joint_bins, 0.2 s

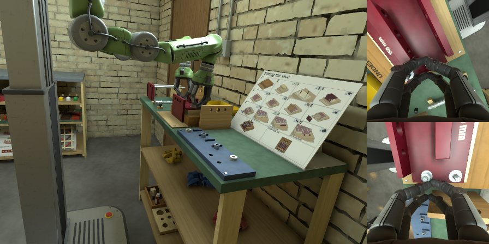R joints -10 -1 72 32 126 144 136, 506 -112 948, -16 3 -99, 99 -2 -16, 0, tips 16 1 142, 18 12 147, -18 7 148, -18 -7 147. L joints -11 -7 71 41 58 -135 32, 511 83 945, -5 -10 -99, -86 52 -1, 0, tips 22 -4 141, 18 -8 146, -18 -4 146, -18 5 147. Torso joints 773. Base. Camera 93 -975 1153, 37 88 -29, 93 -36 8

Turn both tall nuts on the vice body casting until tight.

131 128 129 129 127 128 127 0 128 139 122 128 109 118 128 110 117 128 145 118 126 128 129 127 129 129 130 0 128 128 128 128 128 128 128 128 128 128 128 128 128 128 128 128
